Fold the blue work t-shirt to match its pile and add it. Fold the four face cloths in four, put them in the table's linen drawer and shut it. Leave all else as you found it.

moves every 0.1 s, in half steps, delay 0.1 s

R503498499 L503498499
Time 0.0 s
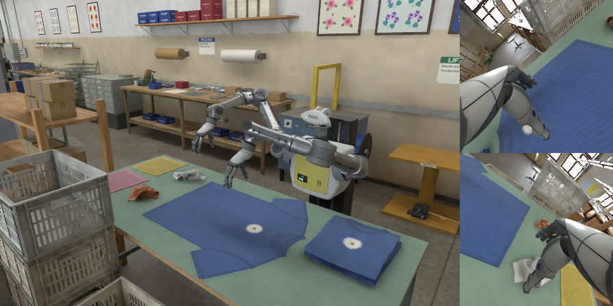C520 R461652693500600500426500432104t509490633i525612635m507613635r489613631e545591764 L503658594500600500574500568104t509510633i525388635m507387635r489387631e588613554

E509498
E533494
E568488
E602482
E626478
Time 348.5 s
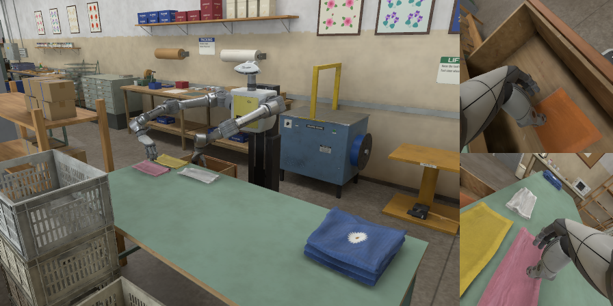C520 R370682741502600498570497429051t513517634i525584635m506584635r489585631e393617830 L447722787533589470567455441053t513484634i525415635m506415635r489414631e497630722

R503498500501498502500 L511428491509500511500e519460457
R502500499 L515418481509500511500
R502502499498498501500 L522414473508500509500
R502502499498498501500 L525418468509498508500
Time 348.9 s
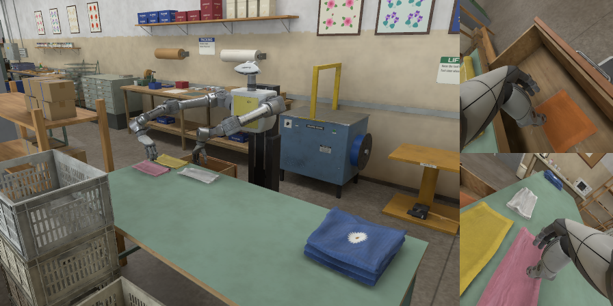C520 R370682741502600499571498430051t513517634i525584635m506584635r489585631e393617829 L448711786527593475570463438053t513484634i525415635m506415635r489414631e501623713

R500504500 L524424463509498508500
R499506498500496500500 L518432450508500509500
R499508498 L511436437508500509500
R499508498501496502500 L504442422509498508500
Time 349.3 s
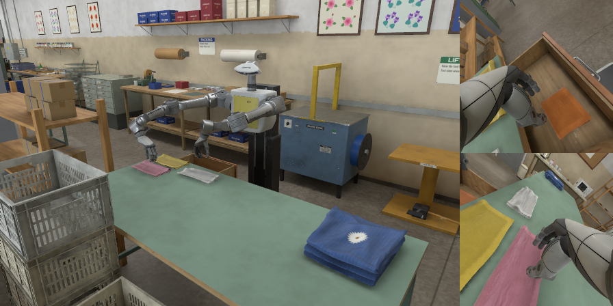C520 R369683740502600498572497431051t513517634i525584635m506584635r489585631e394618828 L452693778519596482573474437053t513484634i525415635m506415635r489414631e511614701

R499510498 L500448415511498509500e570460447
R499510498500498500500 L501458409508498509500
R500510500500498500500 L501468409508498509500
R500510500 L502478411508498509500
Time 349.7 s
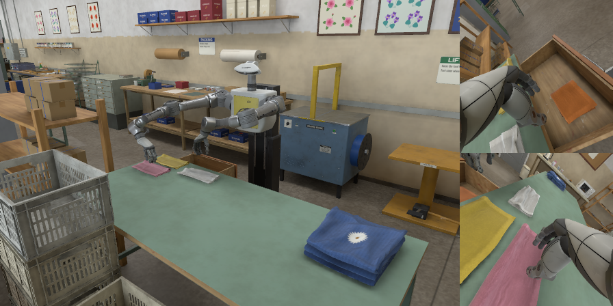C520 R368686740502600498574498432051t513517634i525584635m506584635r489585631e395620825 L452683761513599489575483436053t513484634i525415635m506415635r489414631e525607690

R500510500 L502484411508498509500
R500508500500498500500 L502488411507498508500
R501508502 L503490412507496508500
R503508500 L503492415505496509500
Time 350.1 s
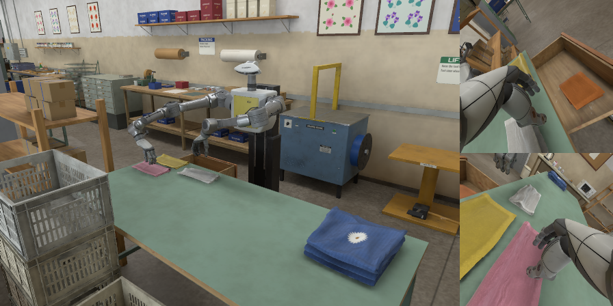C520 R367688739502600499574498433051t513517634i525584635m506584635r489585631e395621823 L452679743507600494576491436053t513484634i525415635m506415635r489414631e539604683

R503508500 L503494421504498507500
R503504500 L503496434504498505500
R503504500 L502496448504498505500e517496496
L501498465e509498498
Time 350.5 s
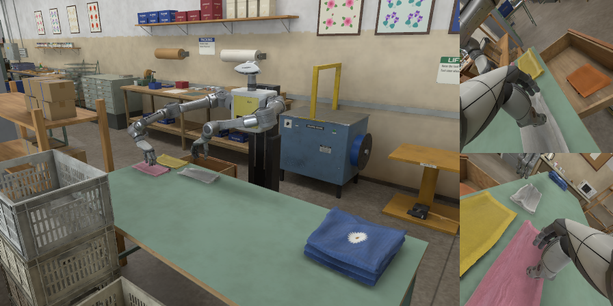C520 R367690739502600499575498434051t513517634i525584635m506584635r489585631e396622822 L452678727502600498578498437053t513484634i525415635m506415635r489414631e548604680

R504500502 L501498480
L502496493
L503500497
hold
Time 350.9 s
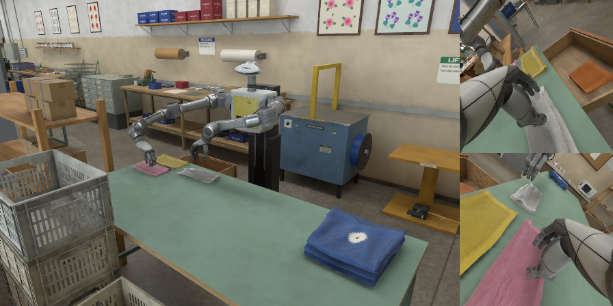C520 R367691739502600499575498434051t513517634i525584635m506584635r489585631e396623822 L451678722500600499578499438053t513484634i525415635m506415635r489414631e550603679

hold
L501502492501498502500
L499506480
R503500500 L497516466503498503500
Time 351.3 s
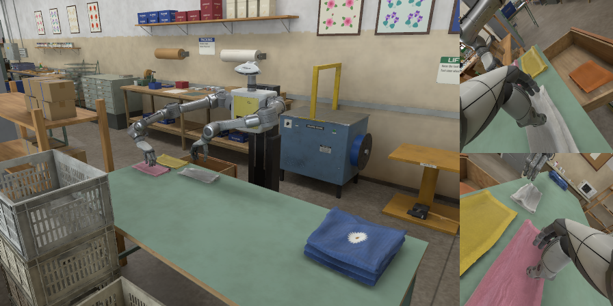C520 R367691739502600499575498434051t513517634i525584635m506584635r489585631e396623822 L451678721500600499578500438053t513484634i525415635m506415635r489414631e551603679

R501502502 L493524458
R503504503 L492532454503498503500
R503504503 L490538458
R504506502 L494544468500498503500
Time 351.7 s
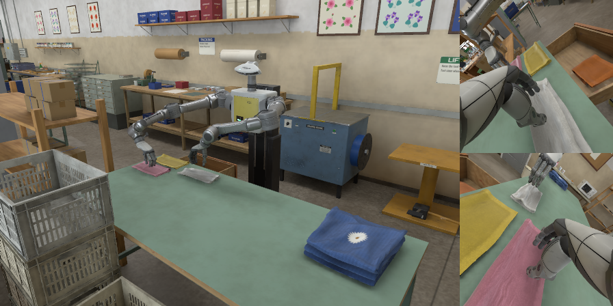C520 R367692739502600499575498434051t513517634i525584635m506584635r489585631e396623822 L449683713499600501579502439053t513484634i525415635m506415635r489414631e551608679

R504506502 L497548479
R504506502 L501540489e491528505
R503506503 L503528497e488518505
L503514503e490510504
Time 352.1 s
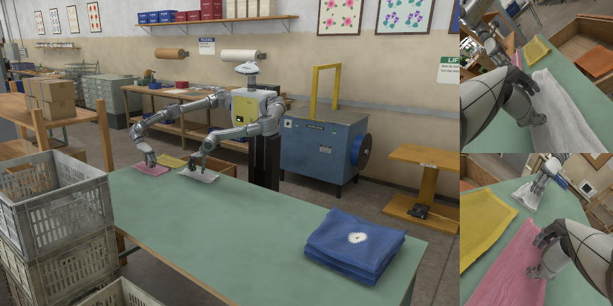C520 R367694739502600499575498434051t513517634i525584635m506584635r489585631e396624821 L448693707498600502580503440053t513484634i525415635m506415635r489414631e551615680

L503506503500498500500e491506502
hold
hold
R503498500 L503500500
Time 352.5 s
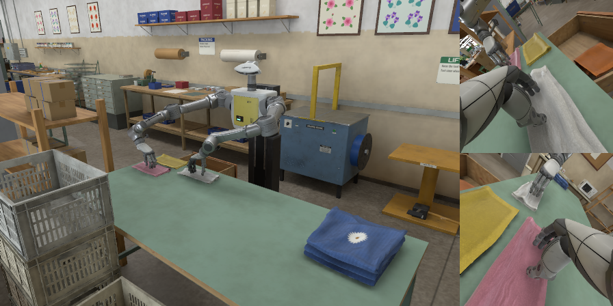C520 R367695739502600499575498434051t513517634i525584635m506584635r489585631e397625821 L448695708498600502580503440053t513484634i525415635m506415635r489414631e550615680

R503504500 L503508500
R506512500 L501516502
R504516502 L501520502
R504514502 L501518502
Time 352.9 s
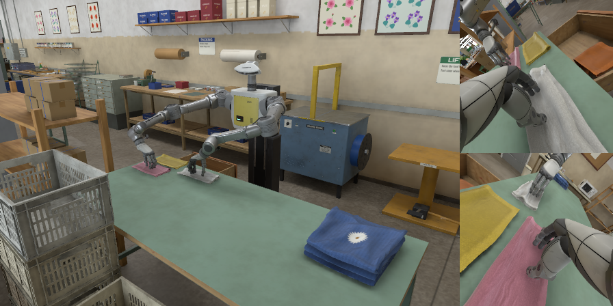C520 R367696739502600499575498434051t513517634i525584635m506584635r489585631e397625821 L448696708498600502580503440053t513484634i525415635m506415635r489414631e550616680

R504510502 L503516503
R504506502 L504514502
L503510500t500499500m500499501
L503508500
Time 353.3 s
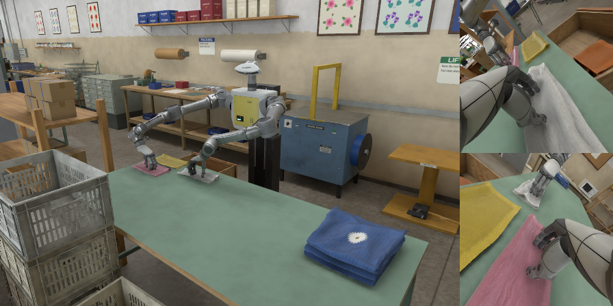C520 R367698739502600498575498434051t513517634i524584635m506584635r489585631e398627820 L448698708497600501580503440053t513484634i525415635m506415635r489414631e549618680

R503504500m500501500 Lt500499500
Ri501500500 L503506500
hold
R501504502 Lt500499500
L504504502
hold
L501506502t500499500m500499500
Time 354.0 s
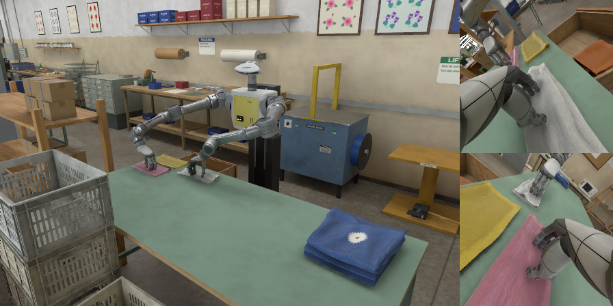C520 R367698739501600498575498434051t513517634i525584635m506585635r489585631e398627819 L448698708498600501580503440053t513484634i525415635m506415635r489414631e549618680

Rm500501501 Li500500501
Ri500501500
R503506500
Rt500500501
Li501500500
Rt500502500i500499500m500498500r500498500 Lt500498500i500503499m500501500r500502500
Rt501505500i500495500m500495500r500495500 Lt501495500i500506499m500505500r500505500
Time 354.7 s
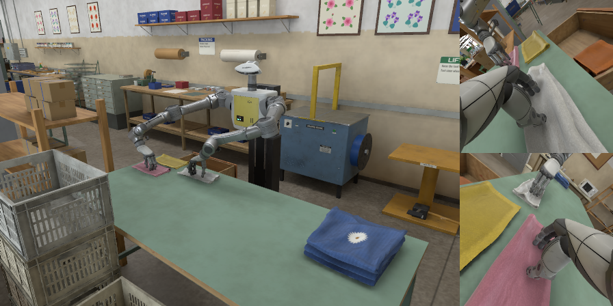C520 R367698739501600499575498434051t513517634i525585635m507584635r489585631e398627819 L448698708497600501580503440053t513484634i525415636m506415635r489414631e549618680

R504504502m500495500r500495500
Rt501505500i500495500m500495500r500495500 Li500505500m500505500r500505500
R503506503t501505500i500495500m500495500r500495500 Li500505500m500505500r500505500
Rt501505500i500495500m500495500r500495500 Lt501496500r500505500
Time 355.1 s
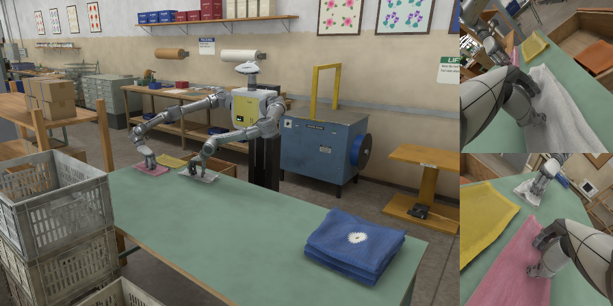C520 R367698739501600499575498434044t513519634i525580635m507579635r489579631e398627819 L448698708498600501580503440046t513482634i525420635m506420635r489420631e549618680

Rt501506500i500495500m500495500r500495500 Lt501495500i500505500m500504500r500505500
Rt501506500i500495500m500495500r500495500 Li500505500m500504500r500505500
R504504502t501506500i500495500m500495500r500495500 Lt501495500i500505500m500504500r500505500
Rt501507500i500495500m500495500r500495500 Lt501495500i500505500m500504500r500505500
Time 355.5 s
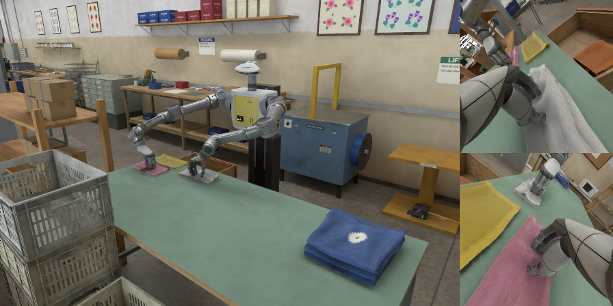C520 R367698739501600499575498434036t514522635i525574635m507574635r489572631e398627819 L448698708498600501580503440039t513481634i525426635m506425635r489427631e549618680

Rt501508500i500495500m500495500r500495500 Lt501494500i500505500m500504500r500505500
R503506503t501508499i500495500m500495500r500495500 Lt501494500i500506500m500504500r500505500
Rt501508499i500494500m500495500r500495500 Lt501494500i500506500m500504501r500505500
Rt501507500i500494500m500495500r500495500 Lt501494500i500506500m500504501r500505500
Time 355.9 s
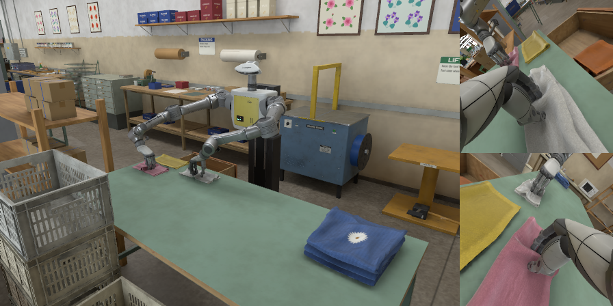C520 R367698739501600498575498434024t515528635i525568636m507568635r489566632e398627819 L448698708498600501580503440031t514478634i525431636m507430635r489433631e549618680

R504504502t501506500i500494500m500495500r500494500 L504504502t501493500i500507500m500505500r500505500
Rt501506500i500494500m500495500r500494500 L504506502t501493500i500507500m500506500r500505500
Rt501508500i500493500m500494500r500494500 Lt501493500i500508499m500505500r500505500
R503506503t501506499i500493499m500494499r500494500 Lt501492500i500508499m500505500r500505500
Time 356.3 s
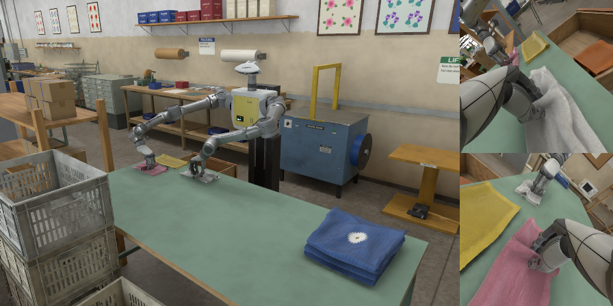C520 R367698739501600498575498434014t515532635i525562636m507562636r489559632e398627819 L448698708497600501580503440020t515473635i525438636m507436636r489439631e549618680

Rt501503499i499492499m500494500r500494499 Lt501491499i500508499m500506499r500505500
Ri499492499m499494500r500495499 L501506502t501496499i499507499m500506500r500506500
R503506503i499497499m499493499 Li499507498m500505500r500506500
Rt501506499i499497499m500498499 Lm500506499
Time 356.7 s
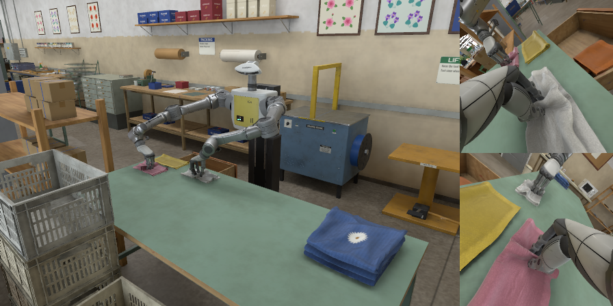C520 R367698739501600498575498434009t515531635i525556636m507557637r489553631e398627819 L448698708498600501580503440012t515471635i526445636m507442636r489446632e549618680

Rt502519495i498492497m500495497 Lm500506500
Rt504530490i497486494m499492496 Lt501495500i499501500m500504500
R501504504t505538485i496481491m499490494 Lt502483496i498506498m499504498
Rt505537485i496483492m499490495 Lt503470491i496513494m499507495
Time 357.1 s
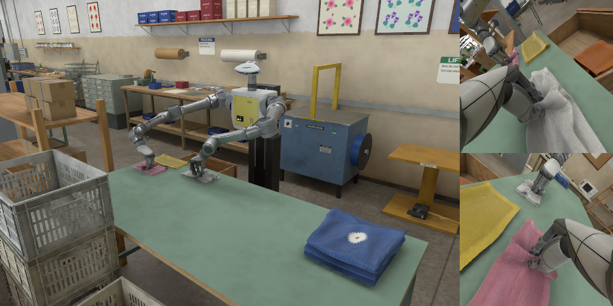C520 R367698739501600498575498434005t515532635i524552635m506555636r489552631e398627819 L448698708497600501580503440010t515472635i525447635m507445636r489449632e549618680

Rt505536485 Lt505462486i495518491m499510494
Rt504535485i496481491 Lt504464486
Rt504535486 Lt504465486
Rt504535486 Lt504465486m499511495
R503504500t504536486m500489495 Lt504465487
Rt504536486 Lt504465486i495518491
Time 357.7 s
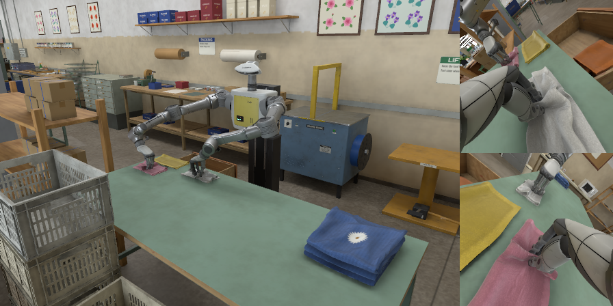C520 R367698739501600498575498434004t516534635i524554636m506556636r489552631e398627819 L448698707498600501580503440005t516468635i525448635m507445636r489449632e549618680

Rt504536486 Lt504465486
Rt504536485 Lt504465486
Rt505536485i495480490 Lt504465486
Rt505536485 L503506503t504465486
Rt504536485 Lt504465486
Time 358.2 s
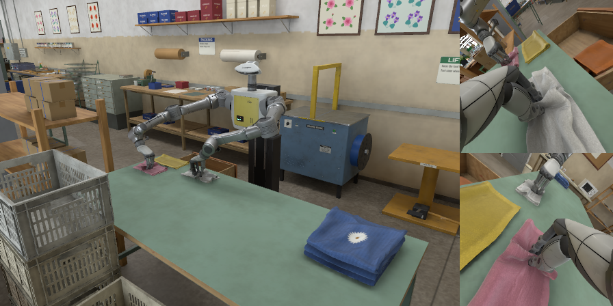C520 R367698739501600498575498434004t516535635i526554636m507556636r489552631e398627819 L448698707498600501580503440005t516467635i525448635m508445636r489448632e549618680

Rt504536485i493482491m498488494 Lt504465486
Rt504536485 Lt504465486
Rt504536485 Lt504465486
Rt504536485 Lt504465486
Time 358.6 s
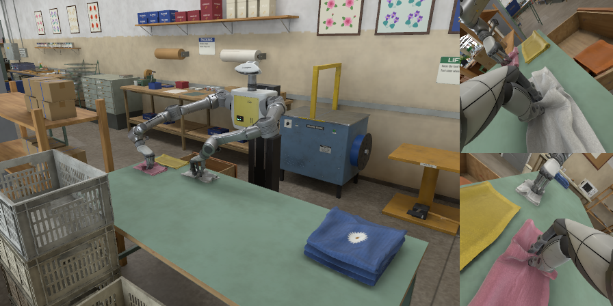C520 R367698739501600498575498434003t516535635i527553635m505555636r489552631e398627819 L448698707497600501580503440005t516467635i525448635m508445636r489448632e549618680

Rt504536485 Lt504465486
Rt504536485 Lt504465486
Rt504536485 Lt504465486
R503502503t504536485 Lt504465486
Rt504536485 Lt504465486
R503504503t504536485 Lt504465486
Rt504536485 Lt504465486
Rt504536485 Lt504465486
Rt504536485 Lt504465486
Rt504536485 Lt504465486
Rt504536485 Lt504465486
R503500500t504536485 L503502503t504465486
R503492500t504536485 L503494503t504465486
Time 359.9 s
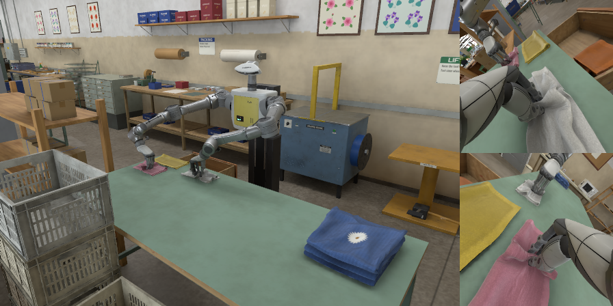C520 R367698739501600498575498434003t516535635i527553635m505556636r489552631e398627820 L448698707498600501580503440005t516467635i525448635m508445636r489448632e549618680

R504480502t504536485 L503482503t504465486
R503464503t504536485 L501466502t504465486
R503448503t504536485 L501450502500502500500t504465486m497512494
R505436503t504536485 L504438502t504465486
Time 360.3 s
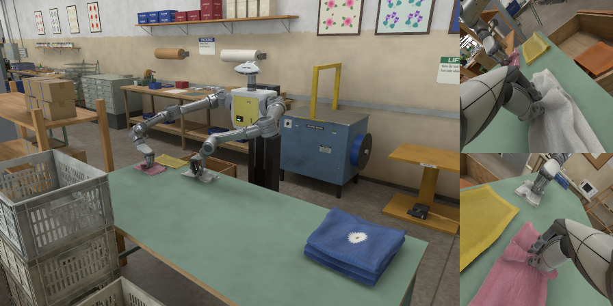C520 R367696739502600499575498434003t516535635i527553635m505556636r489552631e397625821 L448696708498600502580503440005t516467635i525448635m508445636r489448632e550616680

R505428503t504536485 L504428502500502497500t504465486e499462498
R505422503t504536485 L501420502t504465486e496452498
R504418505501500502500t504536485e494460502 L501418502499502498500t504465486
R507422508t504535485e494458505 L503422503497504497500t504465486
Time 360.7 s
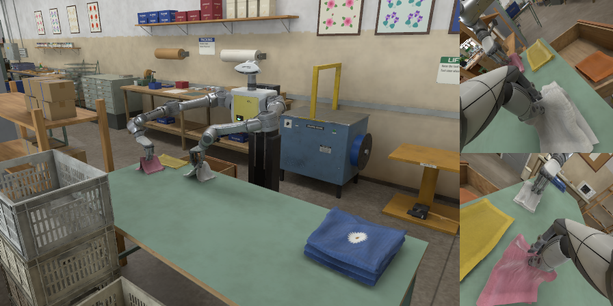C520 R367681739501600498575498434003t516535635i527553635m505556636r489552631e395618825 L448681708499600501579502439005t516467635i525448635m506445636r489449632e551607679

R512424514501498502500t504535485 L504428505t504465486
R520436525503498503500t504536485 L509444508500504497500t504465486
R529446539t504536485 L513456512500506497500t504465486
R537458555501500502500t504536485 L516466518497506497500t504465486
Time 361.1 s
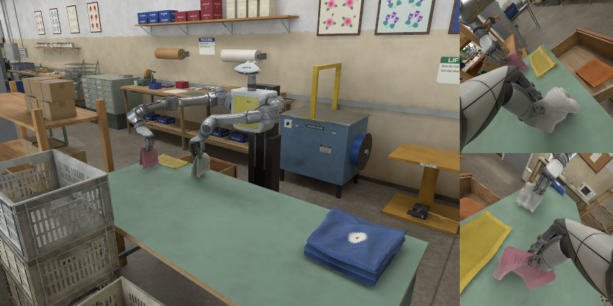C520 R369666742500600500575500434003t516535635i527553635m505556636r489552631e393610831 L448667708500600500578500437005t516467635i525448635m506445636r489449632e552599679

R544476565503500500500t504536485 L517480520497504497500t504465486
R545490564t504536485 L514492517t504465486
R545500561503500500500t504536485e500488567 L513500515499502498500t504465486
R547500560t504536485e502482567 L513500512t504465486
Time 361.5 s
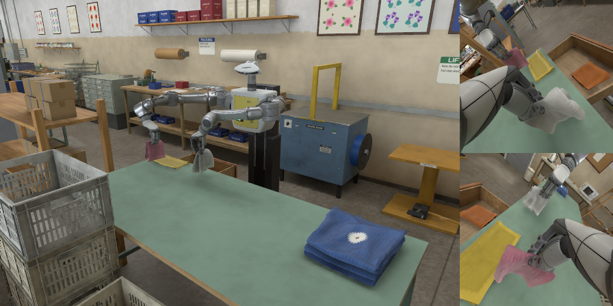C520 R375660752498600501575502434003t516535635i527553635m505556636r489552631e391606847 L451662711502600499576498435005t516467635i524448635m506445636r489449632e553596679

R550498563503500500500t504536485 L513498512499502498500t504465486
R549500566t504536485 L513500512t504465486
R548498564501500502500t504536485 L512500514t504465486
R548500564501500502500t504536485 L511500512t504465486
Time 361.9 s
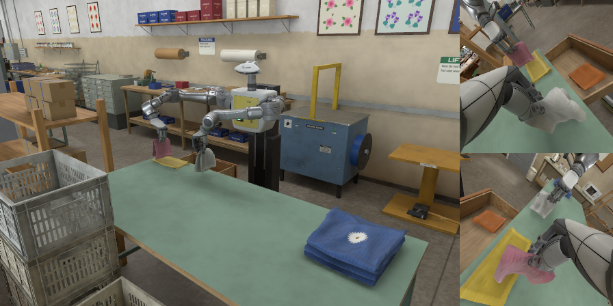C520 R386661767497600502575504434003t516535635i527553635m505555636r489552631e392602862 L453663714503600498575497434005t516467635i524448635m506445636r489449632e554595679

R550500563t504536485 L511498512t504465486
R551502562503500500500t504536485 L511498509t504465486
R550506560504500502500t504536485 L511498509t504465486
R550510560t504536485e519476550 L511500509t504465486
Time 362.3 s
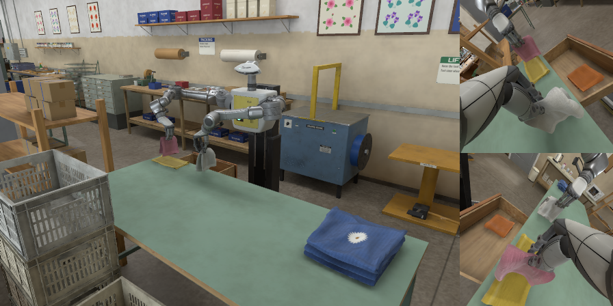C520 R395661780496600503575505434003t516535635i527553635m505555636r489552631e395598876 L455663716503600498575497434005t516467635i524448635m506445636r489449632e555595679

R551514562503500500500t504536485 L511500509t504465486
R550514560503500503500t504536485 L509500511t504465486
R547518557t504536485 L509498511t504465486
R546520556504500502500t504536485 L508498509t504465486
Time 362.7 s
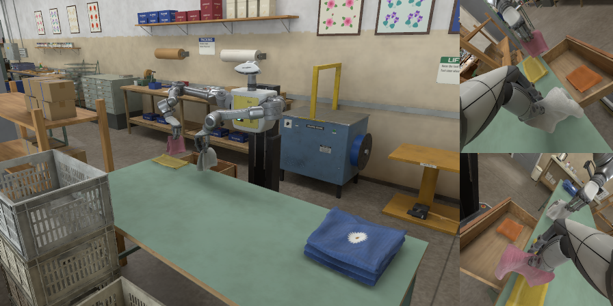C520 R405664792493600505575508434003t516535635i527553635m505555636r489552631e400592888 L456663718503600498575497434005t516467635i524448635m506445636r489449632e556594679

R545524551504500502500t504536485 L508500509t504465486
R545530548503500503500t504536485 L508500509t504465486
R539536545504500505500t504536485 L508500509499502498500t504465486
R534540539t504536485 L508500509t504465486
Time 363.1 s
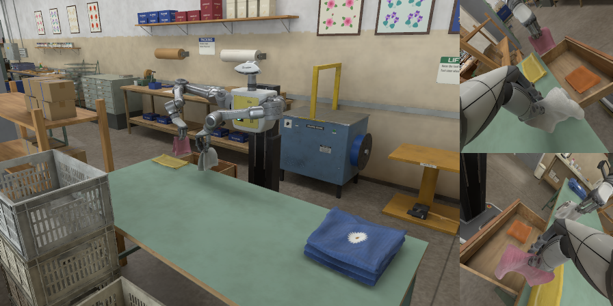C520 R414669803492599507575511435003t516535635i527553635m505555636r489552631e405589896 L458663720503600498575497434005t516467635i524448635m506445636r489449632e556594679

R529538530504500502500t504536485 L507500508499500498500t504465486
R523530523503500503500t504536485 L505500506t504465486
R516520515t504536485 Lt504464486
R511512509501500502500t504536485 Lt504464486
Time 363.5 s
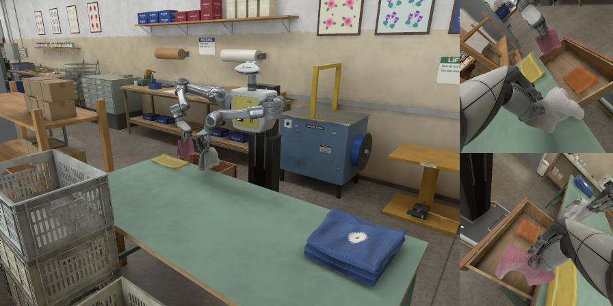C520 R419677809490599509574514435003t516535635i527553635m505555636r489552631e406589899 L458663721504600497575495434005t516467635i524448635m506445636r489449632e556594679

R507504505501500502500t504536485 Lt504465486
R504500502t504536485 Lt504465486
Rt504536485 Lt504465486
Rt504536485 Lt504465486
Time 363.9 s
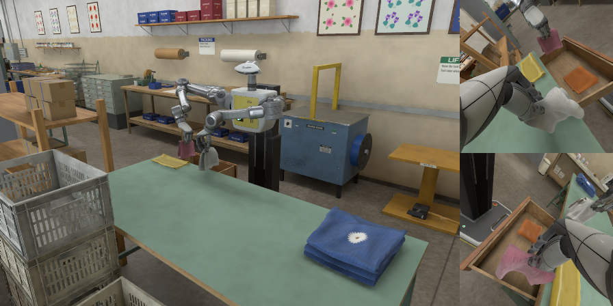C520 R420679811489599510574515435003t516535635i527553635m505555636r489552631e407589899 L458663722504600497575495434005t516467635i524448635m506445636r489449632e556594679

Rt504536485 Lt504465486
Rt504536485 Lt504465486
Rt504536485 Lt504465486
Rt504536485 Lt504465486
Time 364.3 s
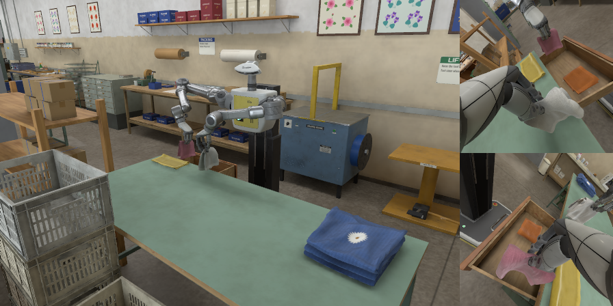C520 R420679811489599510574515435003t516535635i527553635m505555636r489552631e407589899 L458663722504600497575495434005t516467635i524447635m506445636r489449632e556594679

Rt504536485 Lt504465486
Rt504536485 Lt504465486
Rt504536485 Lt504465486
Rt504536485 Lt504465486
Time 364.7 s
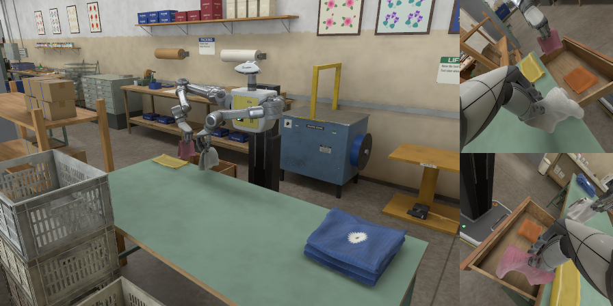C520 R420679811489599510574515435003t516535635i527553635m505555636r489552631e407589899 L458663722504600497575495434005t516467635i524447635m506445636r489449632e556594679

Rt504536485 Lt504465486
Rt504536485 Lt504465486
Rt504536485 Lt504465486
Rt504536485 Lt504465486
Rt504536485 Lt504465486
Rt504536485 Lt504465486
Rt504536485 Lt504465486
Rt504536485 Lt504465486
R504502499t504536485 Lt504465486
R506506498501500502500t504536485 Lt504465486
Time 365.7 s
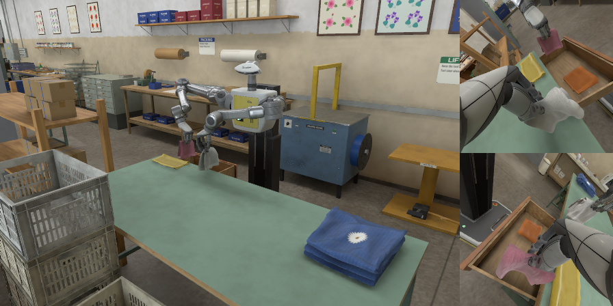C520 R420679811489599510574515435003t516535635i527553635m505555636r489552631e407589899 L458663722504600497575495434005t516467635i524447635m506445636r489449632e556594679

R509514495t504536485 Lt504465486
R509520495503500503500t504536485 Lt504465486
R508528493502500506500t504536485 Lt504465486
R508534493504500507500t504536485 Lt504465486
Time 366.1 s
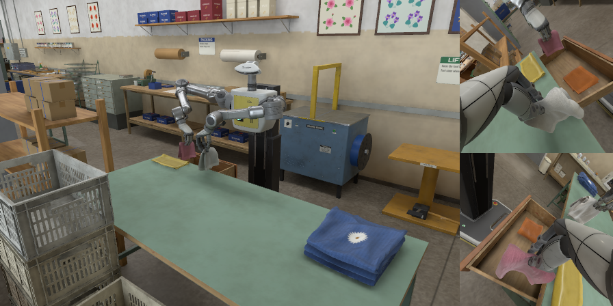C520 R421682810488599511574516435003t516535635i527553635m505555636r489552631e405592898 L458663722504600497575495434005t516467635i524447635m506445636r489449632e556594679

R505536496504500507500t505536485 Lt504465486
R501538502507500508500t505536485 Lt504465486
R492538509508500509500t505536485 Lt504465486
R486538515508500509500t505536485e491516487 Lt504465486
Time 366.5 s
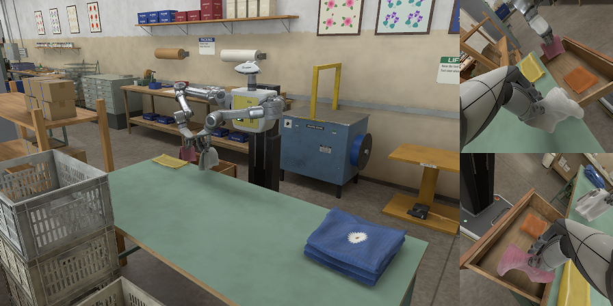C520 R421690810484598514573522436003t516535635i527553635m505555636r489552631e403598895 L458663722504600497575495434005t516467635i524447635m506445636r489449632e556594679

R483538520506500510500t505536485e495516488 Lt504465486
R483538517508500512500t505536485 Lt504465486
R486540515509500511500t505536485 Lt504465486
R489542512511500512500t505536485 Lt504465486
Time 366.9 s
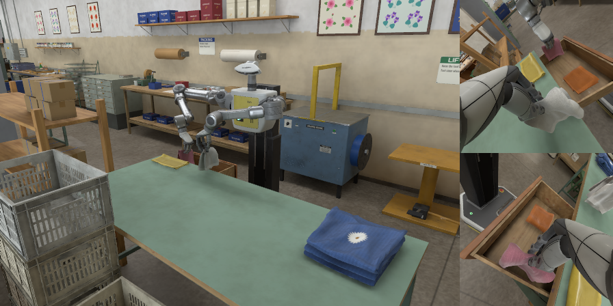C520 R417698813477595520572530437003t516535635i527553635m505555636r489552631e401602894 L458663722504600497575495434005t516467635i524447635m506445636r489449632e556594679

R492544509509500513500t505536485 Lt504465486
R497542505508500512500t505536485 Lt504465486
R509536495508500509500t505536485 Lt504465486
R519530486508500509500t505536485 Lt504465486
